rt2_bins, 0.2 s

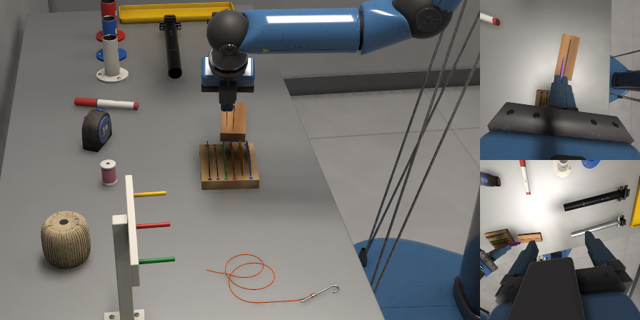R 612 -182 273, 0 0 -100, 0 -100 0, 94. L 525 77 99, -2 -49 -87, -100 4 0, 0. Camera 602 1409 854, -7 -83 -55, -100 6 2

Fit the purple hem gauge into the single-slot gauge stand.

0 128 128 128 128 128 128 0 119 96 123 127 128 123 255
